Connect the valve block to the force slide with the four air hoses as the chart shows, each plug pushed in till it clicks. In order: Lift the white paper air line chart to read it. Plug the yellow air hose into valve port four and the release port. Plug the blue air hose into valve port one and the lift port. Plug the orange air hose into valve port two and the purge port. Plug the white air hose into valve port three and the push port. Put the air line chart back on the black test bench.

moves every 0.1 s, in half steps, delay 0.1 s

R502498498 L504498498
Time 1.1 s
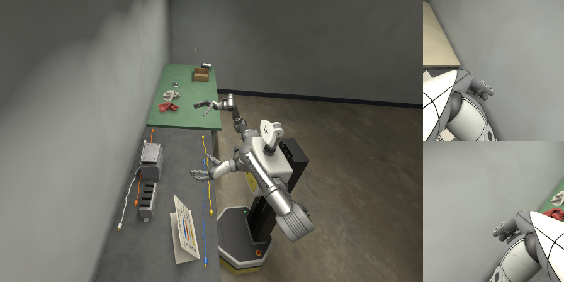C541 R501715585421531447443496582104t509490633i525612635m507613635r489613631e592772622 L507693429423525559553473580104t509510633i525388635m507387635r489387631e591667343

Ri499500500m500498500
Ri497500500m499479498r500489501
Ri494500500m498453484r499455493
Ri493500499m500442458r499437468
Rm501459454r500447443
Rm502483468r500476450 L502500498
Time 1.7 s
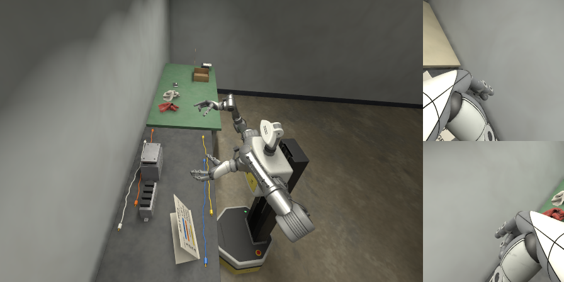C541 R501715585421531447443496582077t509490633i518612634m505555606r488555611e592772622 L507692429423525559553473580104t509510633i525388635m507387635r489387631e591667343

Rm501496487r501495477
Rm500499493r502500493
Rm500500495r501501497
hold
R504494498 L504494498
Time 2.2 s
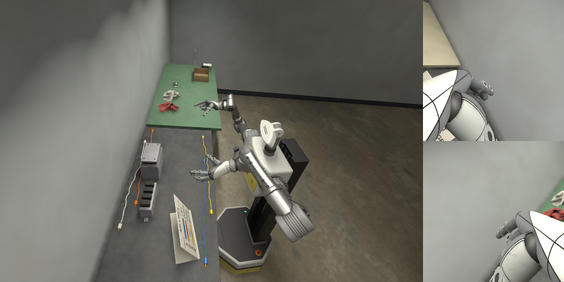C541 R501715585421531447443496582074t509490633i517612634m506547581r489543572e592772622 L507693429423525559553473580104t509510633i525388635m507387635r489387631e591667343

R504486498e500488500 L504486498e500488500
R504474498e500478498 L504476498e498474500
R504464498e500468498 L504466498e498464500
R502458498e500460500 L502458498e498460500
R502450498e498450504 L502450498e500458500
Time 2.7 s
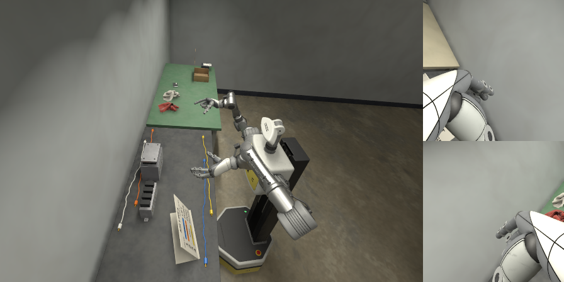C541 R501708585421531447443496582074t509490633i517612634m507547580r489544572e592765622 L507685429423525559553473580104t509510633i525388635m507387635r489387631e591660343

R504444498e496446506 L504446498e502458500
R504450500e496452502 L504450498e500458500
R502452500e498456500 L502454498e500458500
R502456498e500456500 L502456498e500458500
R502458498e500460500 L504458498e498458500
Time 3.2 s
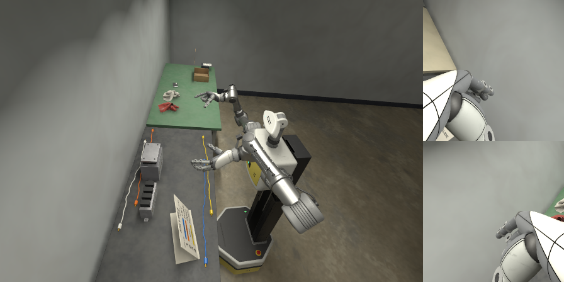C541 R501695585421531447443496582074t509490633i517612634m507547580r489544572e592752623 L506672429424526559553473580104t509510633i525388635m507387635r489387631e591648343

R504458498e500460498 L504458498e498458500
R504454498e500458500 L504456498e498456500
R504454498e500456500 L504456498e500456500
R502454498e500456500 L504456498e500458500
R502454498e500456500 L502454498e500458500
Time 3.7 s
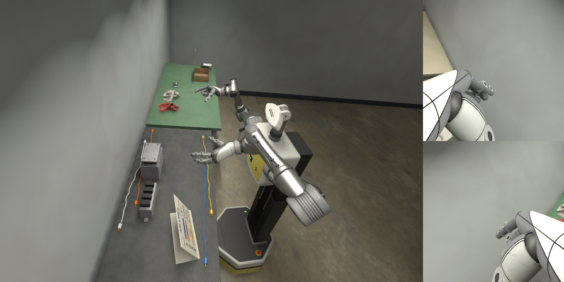C541 R501683585421531447443496582074t509490633i517612634m507547580r489544572e592740623 L507661429423525559553473580104t509510633i525388635m507387635r489387631e591637343

R504454498e500458500 L502456498e498458500
R504456498e500460500 L504458498e498458500
R504458498e500460498 L504458498e498458500
R504456498e500458500 L504456498e500456500
R502454498e500456500 L504454498e500456500
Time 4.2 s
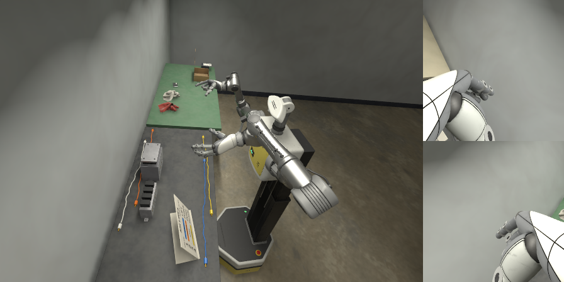C541 R501673585421531447443496582074t509490633i517612634m507547580r489544572e592731623 L507650429423525559553473580104t509510633i525388635m507387635r489387631e591627343

R502454498e500456500 L504456498e498456500
R504454498e500456500 L502456498e498456500
R504458498e500460500 L502458498e498456500
R504466498e504468496 L504466498e498458500
R504476498e504478496 L504476498e496468500
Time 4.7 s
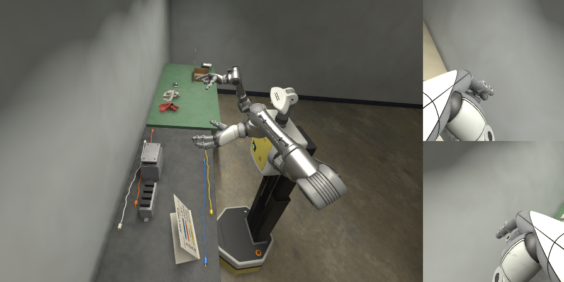C541 R501661585421531447443496582074t509490633i517612634m507547580r489544572e592718622 L507638429423525559553473580104t509510633i525388635m507387635r489387631e591613343

R504484498e502488498 L504486498e498482500
hold
R502496498
hold
hold
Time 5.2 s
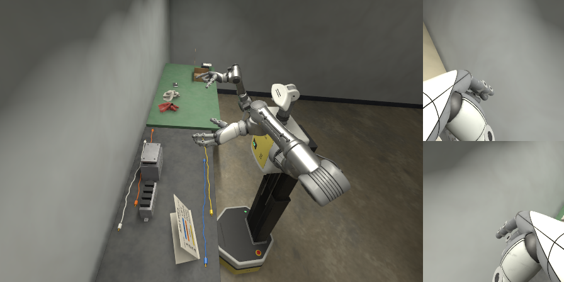C541 R501659585421531447443496582074t509490633i517612634m507547580r489544572e592716622 L507637429423525559553473580104t509510633i525388635m507387635r489387631e591611343

L504498498
hold
B504500504
B513502512
B525504521
B536505530
B545506538
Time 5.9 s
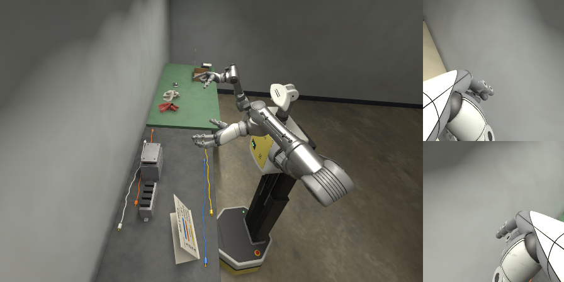C541 R494659580423531444441496580074t509490633i517612634m507547580r489544572e582716619 L505636424421525556551474582104t509510633i525388635m507387635r489387631e590611340

B551507544
B553508546
B552508545
B548508542
B541507536
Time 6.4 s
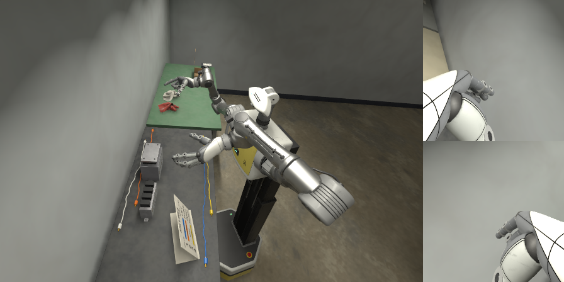C541 R451659548433532433428496570074t509490633i517612634m507547580r489544572e535716602 L487637396414526543537473589104t509510633i525388635m507387635r489387631e587611328

B532505528
B522503519
B510501509
hold
hold
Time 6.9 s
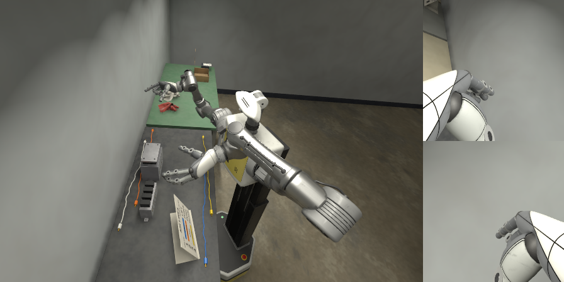C541 R432659527439532427422496563074t509490633i517612634m507547580r489544572e510716589 L481637378410526535528473592104t509510633i525388635m507387635r489387631e587611321

hold
hold
hold
hold
hold
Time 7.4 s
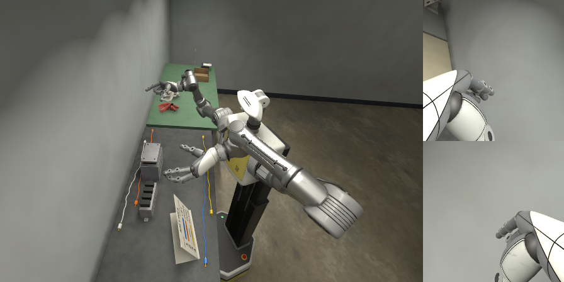C541 R432659528439531427422496563074t509490633i517612634m507547580r489544572e510716589 L481637379410526535528473592104t509510633i525388635m507387635r489387631e587611321

hold
L508498502
hold
E492508
E474525
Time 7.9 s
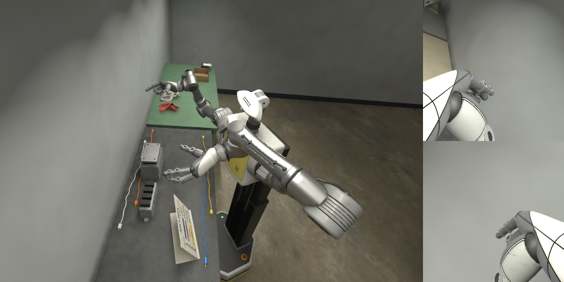C541 R433659528439531427422496563074t509490633i517612634m507547580r489544572e510716589 L482637380410525535529473592104t509510633i525388635m507387635r489387631e587611321

E457541
E457541
hold
hold
L504498498
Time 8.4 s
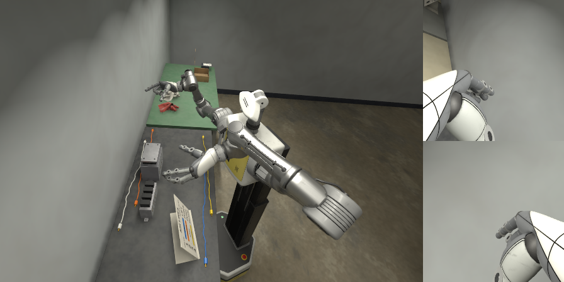C541 R433659528439531427422496563074t509490633i517612634m507547580r489544572e510716589 L482637380410525535529473592104t509510633i525388635m507387635r489387631e587611321

R502498498
hold
hold
hold
hold
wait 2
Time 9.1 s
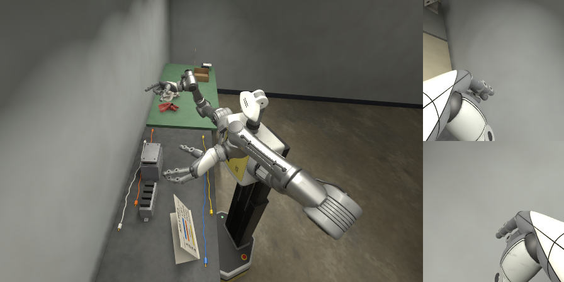C541 R433659528439531427422496563074t509490633i517612634m507547580r489544572e510716589 L482637379410525535529473592104t509510633i525388635m507387635r489387631e587611321

hold
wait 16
L498506498510500497500t500497501i500503501m500503500r500503500
L492514497522500493500t501494501i500507501m500507500r500507500
L484524495537500488500t501491500i500509500m500510500r500510500
L478532493549500485500t502490500i500510499m500510500r500510500
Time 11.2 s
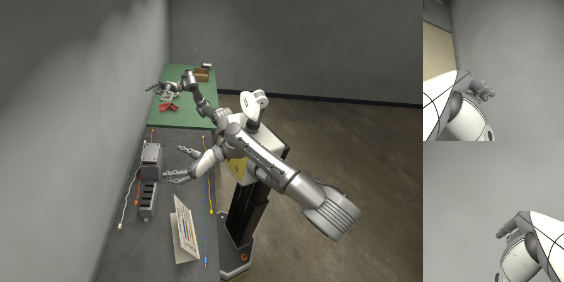C541 R433659528439531427422496563074t509490633i517612634m507547580r489544572e510716589 L480639380411524538527462588096t509505634i525393636m507392635r489392631e586612320

L473542490559500482500t502491499i500509499m500510500r500510500
L469550490567500480500t502491500i500510500m500510500r500510500
L467556490572500479500t502490500i500510500m500511500r500511500e492542475
L467560488573498481500t502489500i500510500m500511500r500511500e492544475
L467564488573496483500t502489500i500510500m500511500r500511500e490550473
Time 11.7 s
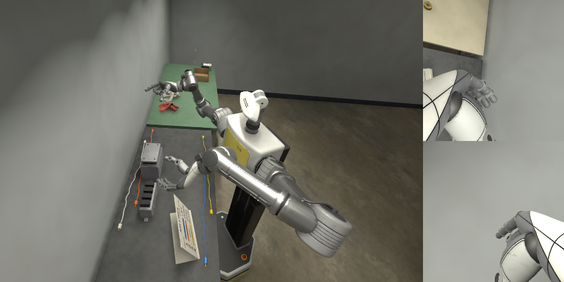C541 R432659528439531427422496563074t509490633i517612634m507547580r489544572e510716589 L471652378414514549515415550064t512490634i525410635m506409635r489409631e583621315

L469568488573496485500t501491500i500505500m500505500r500505500e486558473
L469574488575494487500t500497500i500505500m500505500r500505500e486564471
L471580488575492489500t500498500i500503500
L475584490575488491500t500497500m500502500
L476584492573484493500t501480496i499511498m500506498
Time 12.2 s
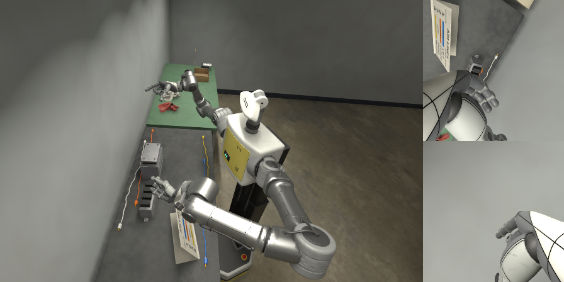C541 R433659528439531427422496563074t509490633i517612634m507547580r489544572e510716589 L461670376411492545501401484045t514480634i525419635m506419635r489419631e579636308

L482582495570482494500t500499500i500501500m500501500
L486582499570480494500
L492576501568478494500m500497501
L494572504568474494500
L496564506570472494500
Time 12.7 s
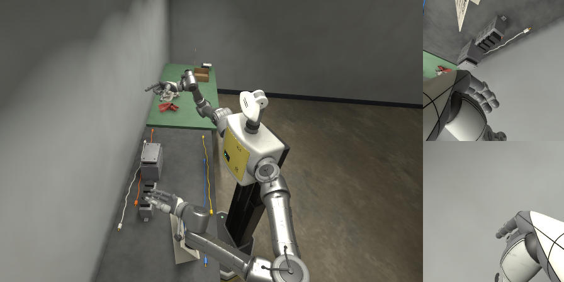C541 R433659528439531427422496563074t509490633i517612634m507547580r489544572e510716589 L455693374403478512505436423042t514478634i525420635m506420635r489419631e575678301

L497558508570470494500
L497550508569468492500
L497544508569468490500
L497540508567468488500
L498536506567470486500
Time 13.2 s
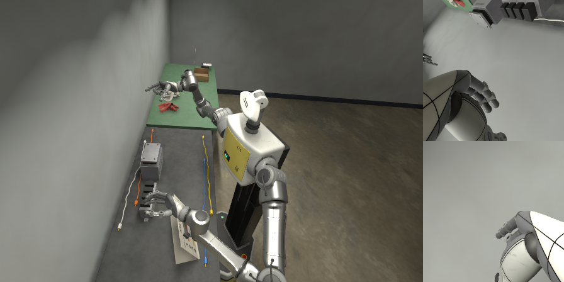C541 R433659528439531427422496563074t509490633i517612634m507547580r489544572e510716589 L453708373404493473528492404043t514479634i525420635m506419635r489419631e576716311

L496532506567470484500
L496532506567470482500
L495530508567470482500
L495530508567470480500e472564556
L495532510566472476500e469552552
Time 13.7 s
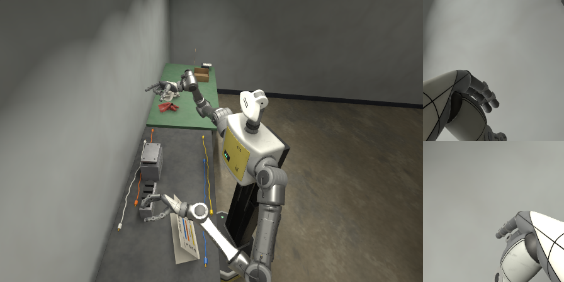C541 R433659528439531427422496563074t509490633i517612634m507547580r489544572e510716589 L451719374417533456555540427043t514479634i525420635m506419635r489419631e571737325

L497532512566474476500e466550554
L501532514566474474500e466546554
L503532514564476472500e466540554
L505532516564478468500e467534552
L507534518564478466500e467528550
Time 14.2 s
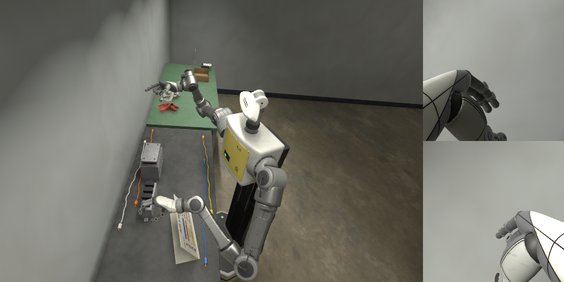C541 R433659528439531427422496563074t509490633i517612634m507547580r489544572e510716589 L451730378440575473580554473043t514479634i525420635m506419635r489419631e563748339

L513534521562478466500e469522548
L519534521560478464500
L525534522559480460500
L531534520559482458500
L539532517557484456500
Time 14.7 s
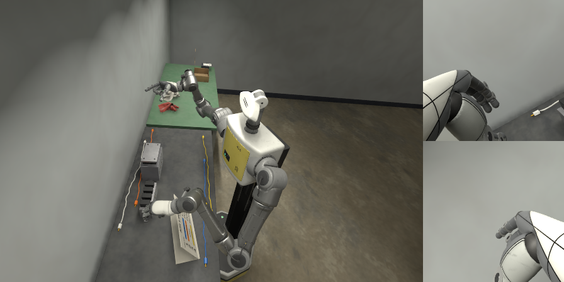C541 R432659528439531427422496563074t509490633i517612634m507547580r489544572e510716589 L458741386473595516596525514043t514479634i525420635m506419635r489419631e558754351

L545532515555484453500
L554532509551486451500
L560530504547490453500
L558524500541494459500e523498483
L552518495532496466500e531482450
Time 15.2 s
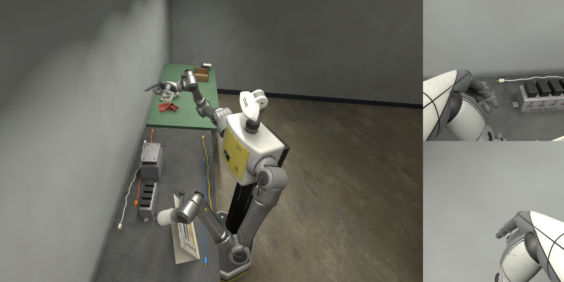C541 R432659528439531427422496563074t509490633i517612634m507547580r489544572e510716589 L471749391505583555594477525043t514479634i525420635m506419635r489419631e559758356

L543514491522498475500e530478444
L533510492515500483500e522486465
L518504495509500491500
hold
L502498500
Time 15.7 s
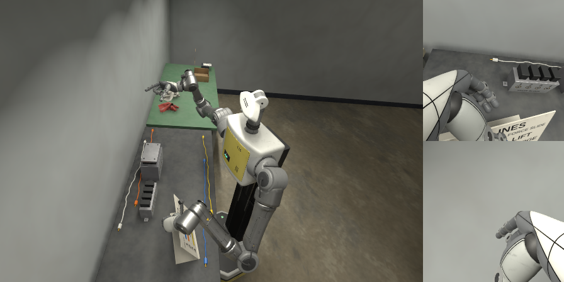C541 R433659528439531427422496563074t509490633i517612634m507547580r489544572e510716589 L480751390518571568588457521043t514479634i525420635m506419635r489419631e566755347

hold
hold
hold
L504498496
L504498496
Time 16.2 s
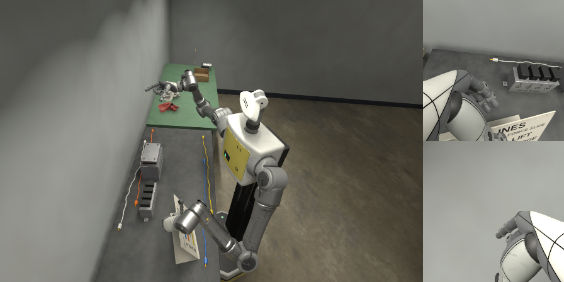C541 R433659528439531427422496563074t509490633i517612634m507547580r489544572e510716589 L480751390518571568588458521043t514479634i525420635m506419635r489419631e566755347

hold
L504498498
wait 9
L504514502
L508530505
L512540505500498500500
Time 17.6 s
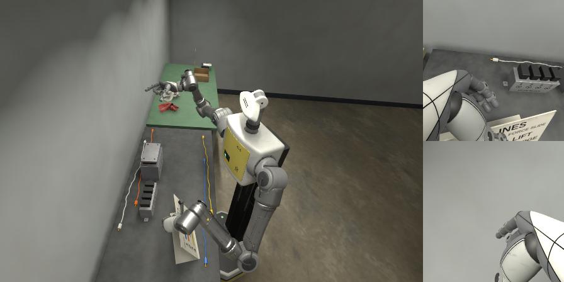C541 R432659528439531427422496563074t509490633i517612634m507547580r489544572e510716589 L480754390518571568588457521043t514479634i525420635m506419635r489419631e568756348

L516544505t500499500i500501500m500502500r500502500
L516544505t501495500i500504500m500505500r500505500
L518542505r500505500
L516532505t500499500i500501500m500501500
L512522503t501489498i500506499m500503499
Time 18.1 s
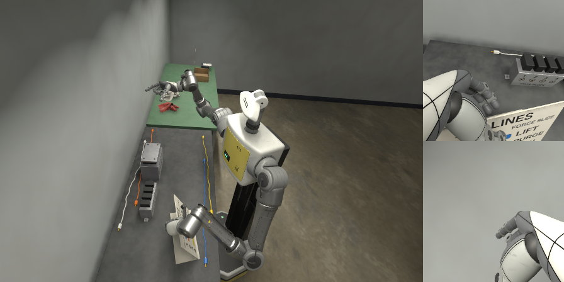C541 R433659528439531427422496563074t509490633i517612634m507547580r489544572e510716589 L484765392518571568588457522035t514474634i525424635m506424635r489424631e577759352

L508510501t500501500i500501500m500501500
Lt500496500i500502500m500502500
Lt501484496i499509498m500506499
Lt500501500i500500501m500501500r500502500
Lt499502502i500501501m500503501r500505500
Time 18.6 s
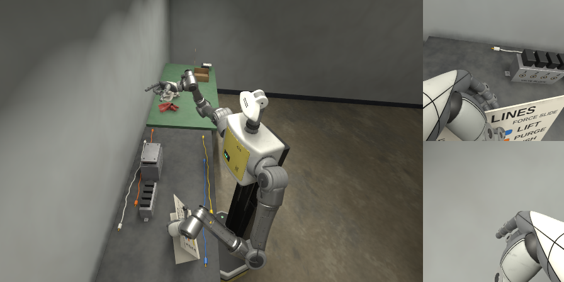C541 R433659528439531427422496563074t509490633i517612634m507547580r489544572e510716589 L485767392517571568588457522024t516467633i524428635m506427635r489424631e578760352

Lt499504503i501501501m500503501r500505500
Lt500499501i500505500m500505500r500505500
Lt501495500i500505500m500506500r500505500
Lt501494500i500505500m500505500r500505500
Li500505500m500505500r500505500
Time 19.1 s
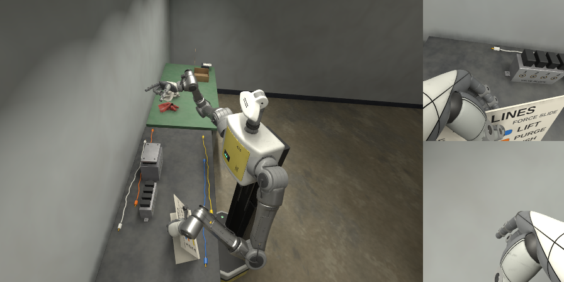C541 R433659528439531427422496563074t509490633i517612634m507547580r489544572e510716589 L485767392517571568588457522016t516466634i525434636m506434636r489432631e578760352

Lt501495500i500506500m500506500r500505500
Lt501495500i500505500m500505500r500505500
Lt501495500i500506500m500505500r500505500
Lt500500499i500506500m500505500r500505500
L502500498t501488495i499506497m500503498r500507500
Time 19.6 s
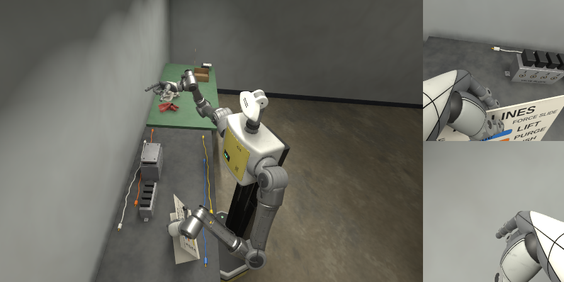C541 R433659528439531427422496563074t509490633i517612634m507547580r489544572e510716589 L485767392517571568588457522002t517459635i525441636m506441636r489439631e578760352

Lt504470486i497515492m499507495
Lt507454472i495522486m499511492r500503500
Lt507454471i495524486m499513493r500510495
Lt506455472i494525486r500511494
Lt506456472
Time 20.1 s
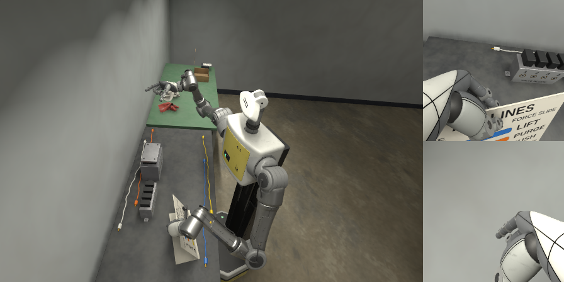C541 R433659528439531427422496563074t509490633i517612634m507547580r489544572e510716589 L485767392517571568588458522000t518456633i525443635m505443634r489443633e578760352

Lt506456472m501513493r501510495
Lt506456472
Lt506456472
Lt506456472
Lt506456472m498512493
L502488498t506456472
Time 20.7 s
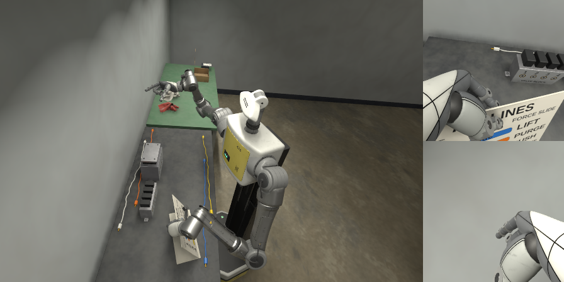C541 R433659528439531427422496563074t509490633i517612634m507547580r489544572e510716589 L485767392517571568588458522000t518456633i525443635m508443634r489444632e578760352

L502474496t506456472
L499460490t506456472
L493452482500498500500t506456472i494526485r500508496
L493458480500490500500t506456472
L495472478500480500500t506456472
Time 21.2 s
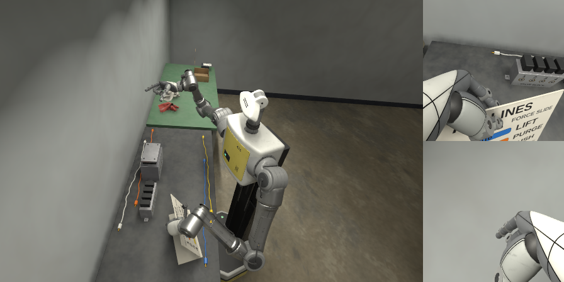C541 R433659528439531427422496563074t509490633i517612634m507547580r489544572e510716589 L484760390517571568588458523000t518456633i525443635m507444634r489445631e574758349

L495484478500474500500t506456472
L494488476500474500500t506456472m499512494
L492488473500474500500t505457472
L490490469500474500500t505457472
L488494467500474500500t505457472r500509496
